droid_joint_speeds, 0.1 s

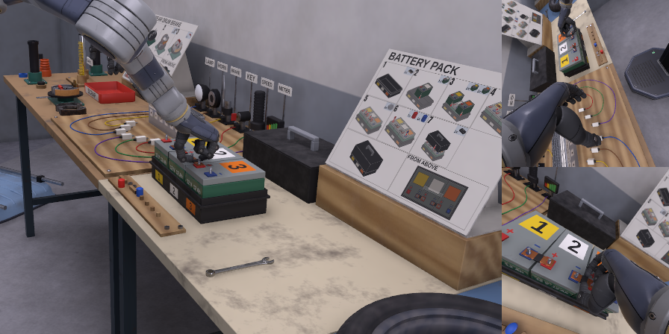R joints 61 71 -125 100 17 -40 89, 479 -206 102, 4 15 -99, 100 -6 3, 5, tips 18 32 107, 18 60 108, 7 44 63, -10 42 56, -22 42 51. L joints 68 68 -80 99 85 -88 -47, 420 270 251, -7 25 -97, -25 93 26, 85, tips 15 3 124, 21 -97 125, 4 -97 125, -12 -98 122, -27 -94 107. Torso joints 685. Base. Camera -91 -1344 534, 50 80 -32, 86 -51 6

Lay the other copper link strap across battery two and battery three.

[0.00, 0.00, 0.00, 0.00, 0.00, 0.00, 0.00, 1.00, -0.003, -0.029, 0.014, -0.006, 0.020, 0.014, 0.000, 0.000, 0.000, 0.001, 0.012, -0.007, 0.000, 0.000, 0.000, 0.00, 0.00, 0.00, 0.00, 0.00, 0.00, 0.00, 0.11, 0.000, 0.000, 0.000, 0.000, 0.000, 0.000, 0.000, 0.000, 0.000, 0.000, 0.000, 0.000, 0.000, 0.000, 0.000, 0.000, 0.000, 0.000, 0.00]
